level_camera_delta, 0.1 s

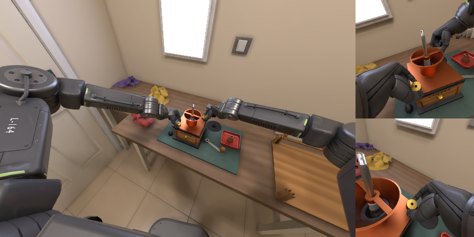R 147 447 456, -42 90 9, 23 1 97, 9, tips 12 24 104, 14 56 105, 6 37 54, -8 34 49, -18 33 44. L 4 445 409, 39 91 -16, -35 -2 -94, 9, tips 14 -25 104, 12 -57 105, 6 -37 54, -8 -34 49, -18 -34 44. Base. Camera 574, 0 70 71, 100 0 0

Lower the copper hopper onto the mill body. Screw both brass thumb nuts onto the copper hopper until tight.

R500499501501524500491t502513496i501485495m500500499r500501499l500501499 L500499503501522498491t499487496i502515496m500499499r500499499l500500499 B500500500
